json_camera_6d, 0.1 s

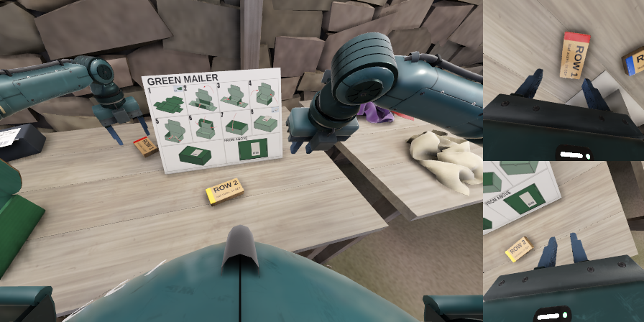R 146 -31 391, 0 38 93, 100 -1 0, 27. L -376 -87 561, -1 69 72, 78 -45 44, 77. Base. Head 0 46. Camera 1207, 0 -70 -72
{"right": {"position": [0.146, -0.031, 0.391], "rotation": [-0.012, -0.926, 0.377, 1.000, -0.011, 0.005], "gripper": 0.027}, "left": {"position": [-0.376, -0.087, 0.561], "rotation": [-0.628, -0.566, 0.533, 0.778, -0.451, 0.438], "gripper": 0.077}, "base": [0.000, 0.000, 0.000], "head": [-0.006, 0.799]}

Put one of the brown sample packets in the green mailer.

{"right": {"position": [0.147, -0.031, 0.392], "rotation": [-0.012, -0.926, 0.378, 1.000, -0.011, 0.005], "gripper": 0.027}, "left": {"position": [-0.376, -0.101, 0.591], "rotation": [-0.652, -0.547, 0.525, 0.758, -0.464, 0.458], "gripper": 0.077}, "base": [0.000, 0.000, 0.000], "head": [-0.008, 0.799]}
